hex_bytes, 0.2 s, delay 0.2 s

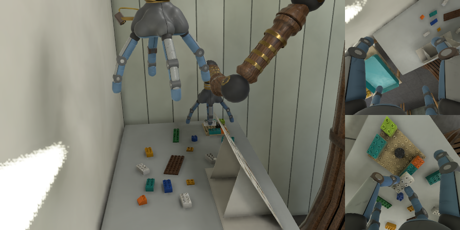R 166 689 1649, 0 100 0, -2 0 -100, 25, tips 0 -23 178, 116 0 177, 0 21 178, -115 0 177. L -34 218 782, 0 100 0, -29 0 96, 195, tips 0 110 179, 110 0 179, 0 -110 179, -110 0 179. Camera 769, -2 37 93, 100 5 0

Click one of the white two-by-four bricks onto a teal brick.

8575D58287FC7FD799F2C8008008008008008008008008008008008008007FF800800800800000800800800800800800800800800800800800
